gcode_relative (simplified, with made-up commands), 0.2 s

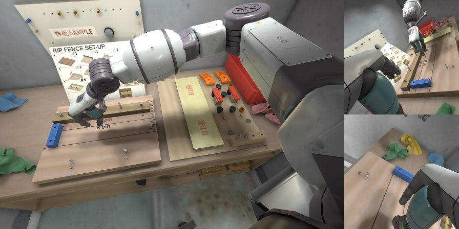R 595 101 132, 2 2 -100, 38 92 2, 14, tips 22 34 153, 23 83 154, 8 55 93. L 635 513 240, 9 -34 -94, -22 91 -35, 119, tips 21 14 152, 30 -130 154, 6 -130 154. Base. Head -27 54. Camera 142 -34 656, 53 -27 -81, -46 -89 0

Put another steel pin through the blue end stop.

T1 G91 G1 X-24.8 Y-54.2 Z4.2 A-0.1 B0.1 C-1.4 S11.7
T1 M100 (thumb) 0.0 -1.5 0.5
T1 M100 (index) -0.5 2.4 0.5
T1 M100 (middle) 0.1 -1.2 0.1
